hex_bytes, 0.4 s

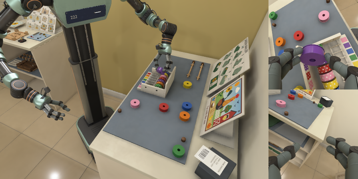R -348 656 582, 85 47 -21, -2 -37 -93, 56, tips 0 -37 145, 12 36 146, -12 37 147. L 163 604 892, -18 84 -52, -65 29 70, 47, tips 0 32 145, 12 -30 147, -12 -34 147. Base. Camera 782, 0 66 76, 100 0 0

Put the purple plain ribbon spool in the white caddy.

8008008008008008008DD80080080080080080080080080088DAA18C1A9DB086DFBEF800800800800800800800800800800800800
